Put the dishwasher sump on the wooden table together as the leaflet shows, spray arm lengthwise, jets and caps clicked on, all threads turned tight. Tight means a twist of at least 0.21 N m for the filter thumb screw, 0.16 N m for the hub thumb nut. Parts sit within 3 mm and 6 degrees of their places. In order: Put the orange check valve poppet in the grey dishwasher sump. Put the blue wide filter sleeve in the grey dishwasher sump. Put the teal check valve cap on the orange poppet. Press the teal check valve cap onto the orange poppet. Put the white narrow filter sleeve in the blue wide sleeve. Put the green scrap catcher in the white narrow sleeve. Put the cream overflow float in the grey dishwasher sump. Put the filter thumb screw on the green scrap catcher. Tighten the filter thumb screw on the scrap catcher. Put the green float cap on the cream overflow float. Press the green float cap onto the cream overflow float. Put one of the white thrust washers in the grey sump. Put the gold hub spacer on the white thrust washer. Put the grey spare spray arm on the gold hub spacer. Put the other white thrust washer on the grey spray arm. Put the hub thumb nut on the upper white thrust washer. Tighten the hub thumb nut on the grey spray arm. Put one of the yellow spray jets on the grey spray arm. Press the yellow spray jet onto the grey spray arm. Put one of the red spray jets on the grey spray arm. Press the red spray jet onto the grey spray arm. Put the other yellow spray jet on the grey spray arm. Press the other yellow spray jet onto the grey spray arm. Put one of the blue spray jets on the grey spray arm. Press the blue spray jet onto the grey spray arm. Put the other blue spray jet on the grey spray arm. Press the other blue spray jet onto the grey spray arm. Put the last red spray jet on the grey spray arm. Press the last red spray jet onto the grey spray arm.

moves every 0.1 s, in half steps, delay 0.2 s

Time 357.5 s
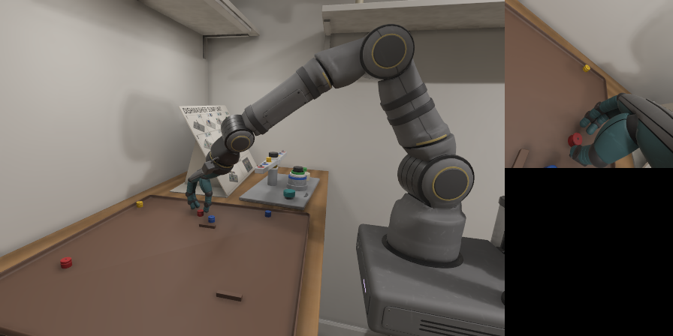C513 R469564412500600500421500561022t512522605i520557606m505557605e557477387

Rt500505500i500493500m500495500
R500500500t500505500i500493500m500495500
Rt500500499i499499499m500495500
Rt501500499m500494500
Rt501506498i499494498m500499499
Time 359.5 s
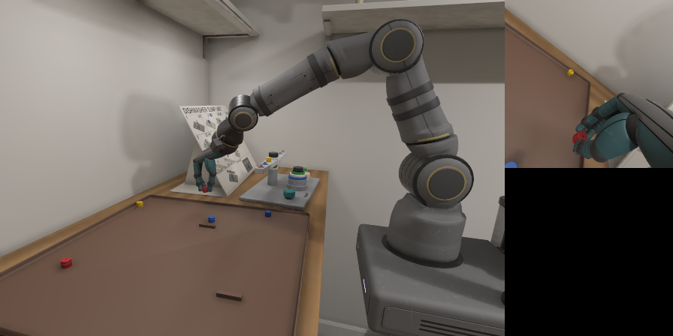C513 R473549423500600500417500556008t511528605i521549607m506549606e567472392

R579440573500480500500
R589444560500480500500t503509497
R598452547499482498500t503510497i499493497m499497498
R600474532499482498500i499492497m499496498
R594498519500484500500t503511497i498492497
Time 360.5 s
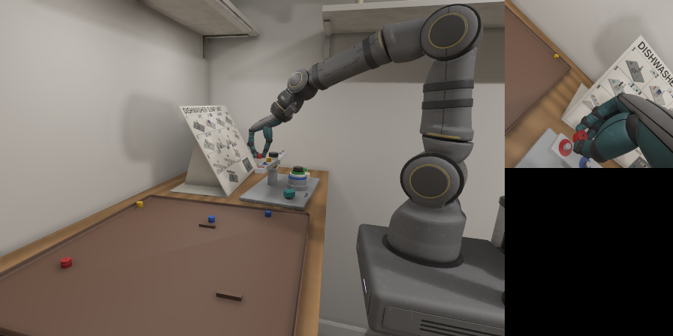C513 R506536443499600500407499536008t511528605i521549606m505548605e589467388

hold
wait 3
R497500499
hold
hold
hold
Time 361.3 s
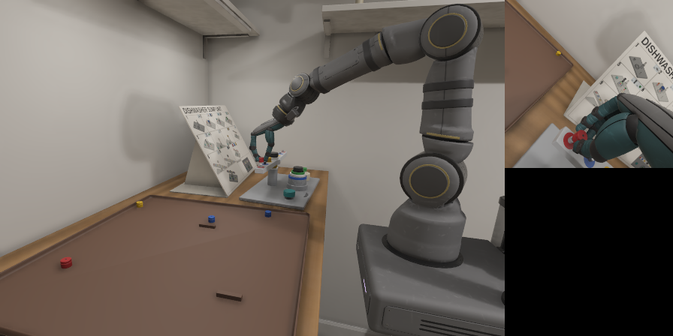C513 R506537443500600500407500536008t512528605i521549607m505548605e589467388

R500498500500500507500
R500498500500500514500
R500498500499500513500
hold
hold
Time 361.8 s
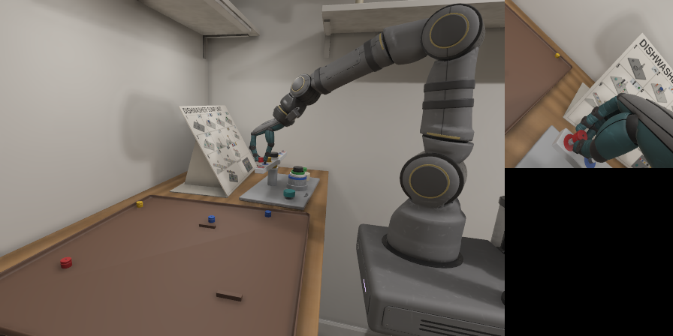C513 R506537443494600499407495535008t512528605i521549607m505548605e590467387

R500500500
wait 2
R500502500
R502504499
R500508500
R500510500
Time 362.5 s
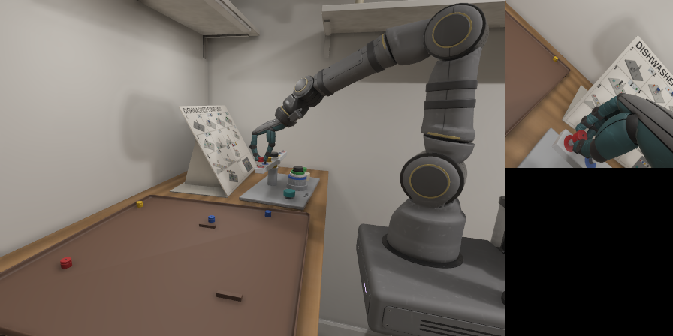C513 R506537443493600499407494536008t512528605i521549607m505548605e590467387

R498512501
R500510500
R499510498
R499508498
R498506501
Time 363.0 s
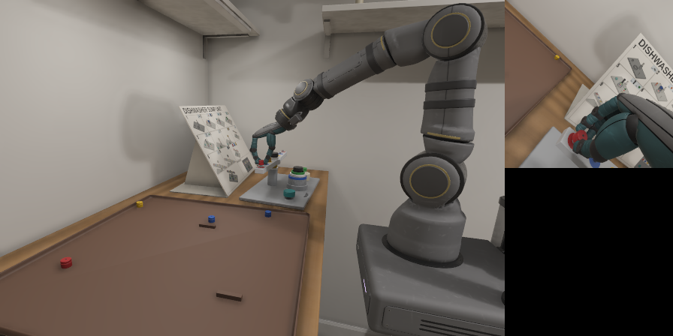C513 R507539442493600499407494536008t512528605i521549607m505548605e590467387

R499502503
hold
hold
Rt501507498i498492497
Rt501504499i499496499m500499500
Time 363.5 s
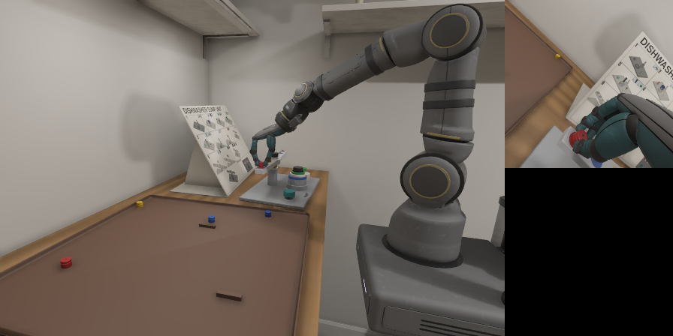C513 R506540442493600499407494535008t512528605i521549607m505548605e590467388

R498498501t501500500i500501500m500501500
R498496501t501499500
R498492501t500498500i500502500m500502500
R498482501500500493500t500498500i499502500m500503500
R498474501500500486500t500497500i499503500m500504500
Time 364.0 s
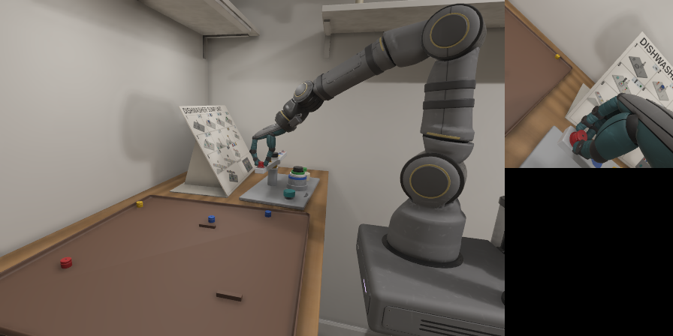C513 R506540442493600499407494536011t512526605i521550607m505549605e590467387

R496478500501500487500t501493500i499510499m500509500
R492486503m500508500
R485496507i500506499
R479500508i500501499
R476502510m501501500
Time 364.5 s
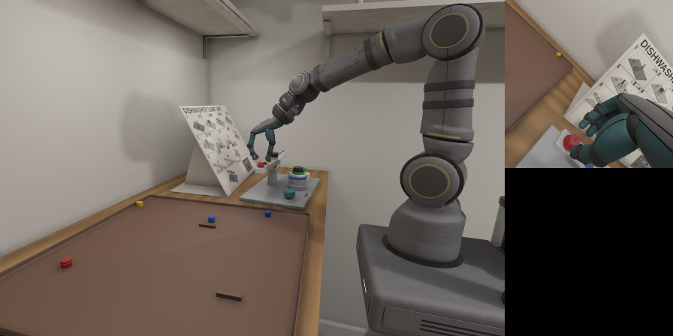C513 R506536443500600500407500535027t512520605i520560606m505558605e589467388

R478502509
hold
hold
R498500501
hold
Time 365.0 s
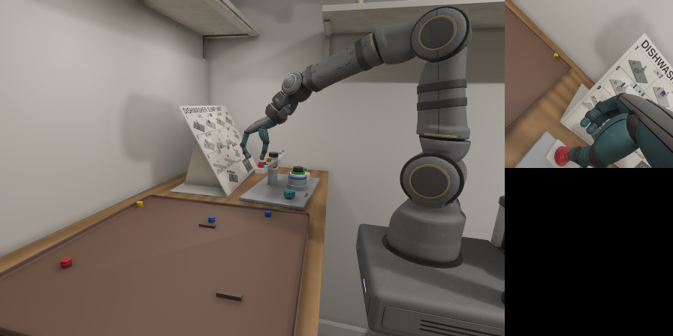C513 R502536444500600500407500535028t512519605i520560605m506560605e585468390

hold
R500508500
R500518500
R500524500
R497526499
R497526499t500501499
R499530498
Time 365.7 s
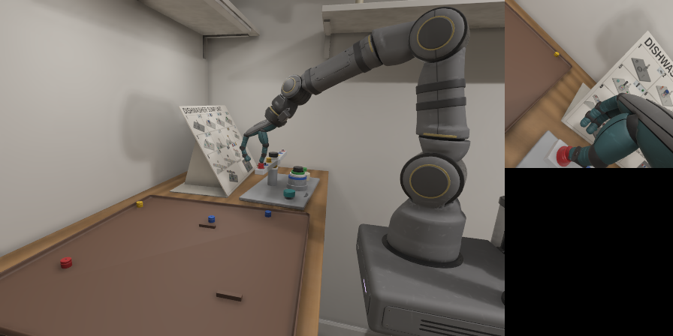C513 R501539444499600500407500536029t512518605i520560605m506560605e585468391

R499532498
R496532498t501500501
R493532500t501499501
R494530501t501498502
R498528504
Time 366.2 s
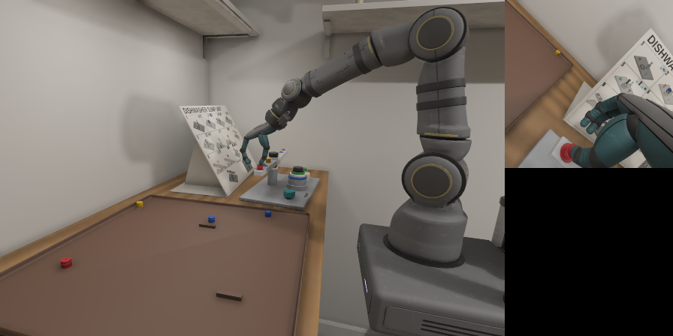C513 R502540444500600500407500536027t512521603i520560605m506560605e584468391

R499524503t502498502
R500508500
R499494498t501498502
R496494498
R499502498501500502500
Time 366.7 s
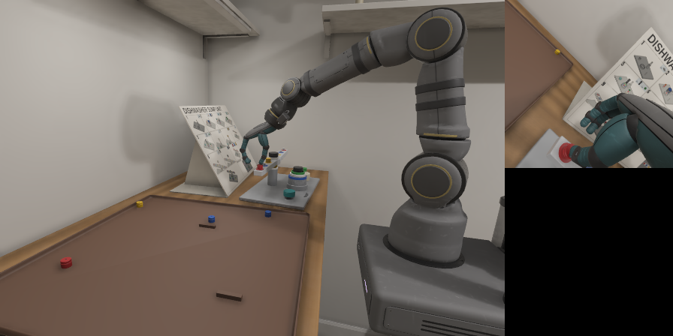C513 R502539444501600499407501536027t513520604i520560605m506560605e584468391

R499516498
R500528500t500499500
R500532500
R500530500
R498528501
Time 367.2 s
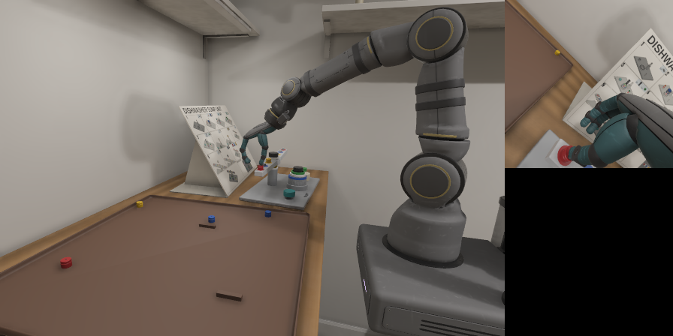C513 R501540444500600500407500536028t513519605i520560605m506560605e584468391

R497526502t500497501
R496512500
R497496499
R498484501t500496501
R501474502
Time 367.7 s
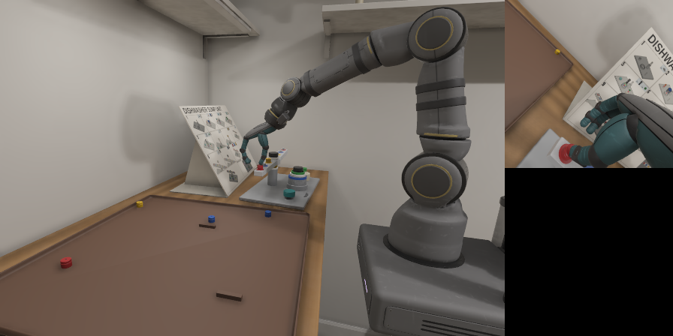C513 R502540444501600500407501536027t513520605i520560605m506560605e584468391

R504478502
R506486499t500501499
R517494494
R527500490t500502499
R525506491
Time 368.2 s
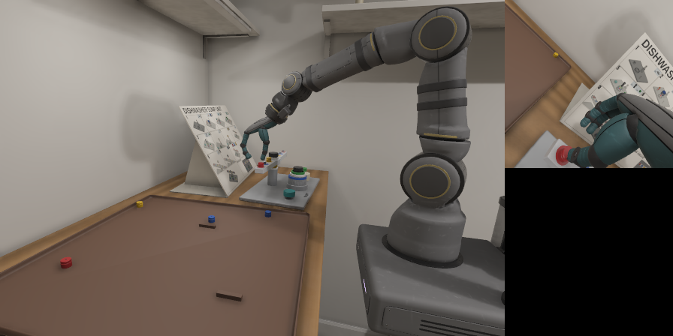C513 R502536444500600500407500536029t513518605i520560605m506560605e587468389

R514512496
R504522500
R500526500
R500520500
hold
